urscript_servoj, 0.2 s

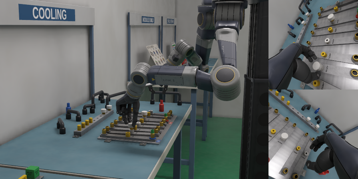R joints 71 26 -126 130 -15 -100 66, 330 -103 131, 1 0 -100, 98 -19 1, 35, tips 15 22 124, 23 71 125, 7 72 126, -10 41 65, -22 39 59. L joints 73 44 -92 91 70 -62 -48, 448 197 60, 1 0 -100, -49 87 0, 35, tips 15 -22 124, 24 -72 125, 6 -72 125, -10 -41 64, -22 -40 58. Torso joints 671. Base. Camera 379 1584 440, 4 -98 -18, -100 -4 0
servoj([1.2451, 0.4461, -2.1954, 2.2640, -0.2611, -1.7441, 1.1598]) # right
rq_move(163) # right
set_thumb([0.015, 0.022, 0.124]) # right
set_index([0.023, 0.071, 0.125]) # right
set_middle([0.007, 0.072, 0.126]) # right
set_ring([-0.010, 0.041, 0.065]) # right
set_little([-0.022, 0.039, 0.059]) # right
servoj([1.2658, 0.7709, -1.6020, 1.5902, 1.2301, -1.0865, -0.8369]) # left
rq_move(162) # left
set_thumb([0.015, -0.022, 0.124]) # left
set_index([0.024, -0.072, 0.125]) # left
set_middle([0.006, -0.072, 0.125]) # left
set_ring([-0.010, -0.041, 0.064]) # left
set_little([-0.022, -0.040, 0.058]) # left
set_torso([0.671])
set_base([0.000, 0.000, 0.0000])

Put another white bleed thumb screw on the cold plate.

servoj([1.3778, 0.6393, -2.3579, 2.3492, -0.1901, -1.6798, 1.2785]) # right
set_thumb([0.014, 0.022, 0.124]) # right
set_ring([-0.010, 0.040, 0.066]) # right
set_little([-0.022, 0.039, 0.060]) # right
servoj([1.1967, 0.7885, -1.5602, 1.6209, 1.1959, -1.0969, -0.7227]) # left
set_thumb([0.016, -0.022, 0.125]) # left
set_ring([-0.010, -0.041, 0.066]) # left
set_little([-0.021, -0.040, 0.059]) # left
